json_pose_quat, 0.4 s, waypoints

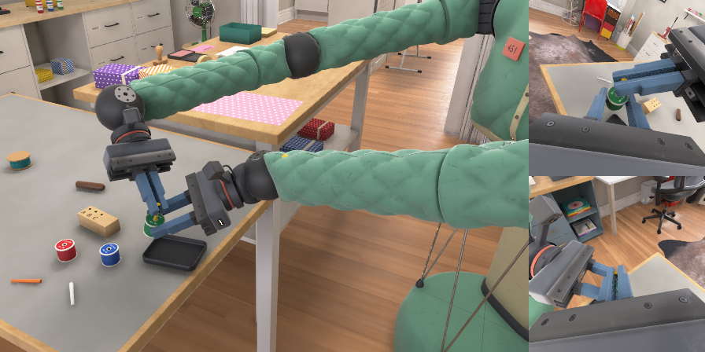R 989 179 156, -24 79 -56, 92 37 13, 6. L 995 170 118, 94 0 -34, 8 -97 24, 34. Camera 960 813 573, -21 -84 -50, -97 23 1
{"right": {"position": [0.989, 0.179, 0.156], "rotation": [0.352, -0.468, -0.750, -0.307], "gripper": 0.006}, "left": {"position": [0.995, 0.170, 0.118], "rotation": [0.076, 0.811, 0.104, 0.570], "gripper": 0.034}}

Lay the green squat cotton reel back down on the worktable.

{"right": {"position": [0.980, 0.184, 0.191], "rotation": [0.354, -0.468, -0.750, -0.306], "gripper": 0.000}, "left": {"position": [0.996, 0.170, 0.117], "rotation": [0.076, 0.812, 0.104, 0.570], "gripper": 0.024}}
